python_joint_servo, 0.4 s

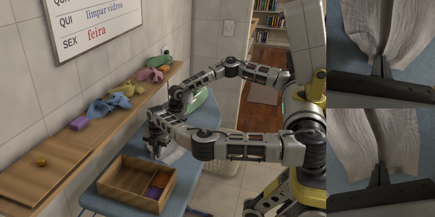R joints 97 17 -116 65 -69 66 -41, 557 -88 894, 3 12 -99, 99 -11 2, 2. L joints 84 11 -91 52 -94 85 124, 577 90 893, 1 0 -100, -99 11 -1, 2. Torso joints 405. Base. Camera 235 941 1653, 30 -81 -50, -94 -33 -2
right.servo_j([1.692, 0.294, -2.017, 1.134, -1.205, 1.149, -0.718])
right.gripper.move(0.002)
left.servo_j([1.471, 0.200, -1.587, 0.907, -1.632, 1.475, 2.170])
left.gripper.move(0.002)
torso.move(0.405)
base.move(0.000, 0.000, 0.000)

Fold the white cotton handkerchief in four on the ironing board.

right.servo_j([1.778, 0.343, -2.023, 1.258, -1.257, 1.122, -0.640])
right.gripper.move(0.005)
left.servo_j([1.526, 0.277, -1.580, 1.091, -1.670, 1.457, 2.279])
left.gripper.move(0.005)
